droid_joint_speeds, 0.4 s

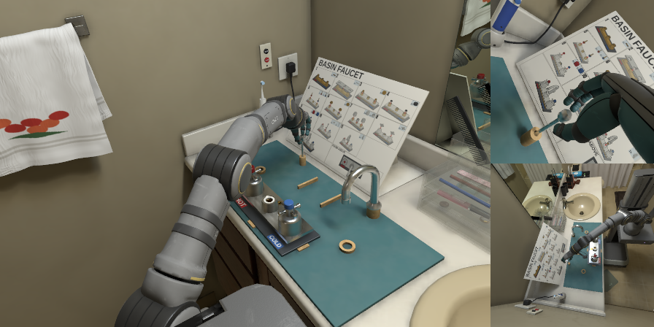R joints 58 51 9 49 -21 30 18, 459 -556 110, 12 -21 -97, 48 -84 24, 28, tips 13 19 105, 20 60 106, 5 60 105. Torso joints 451. Base. Camera -302 -14 630, 77 -35 -54, -47 -87 -11

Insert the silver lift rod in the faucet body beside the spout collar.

[0.00, 0.00, 0.00, 0.00, 0.00, 0.00, 0.00, 0.85, 0.000, 0.020, 0.000, 0.000, -0.028, 0.000, 0.000, -0.020, 0.000, 0.000, 0.000, 0.000, 0.000]
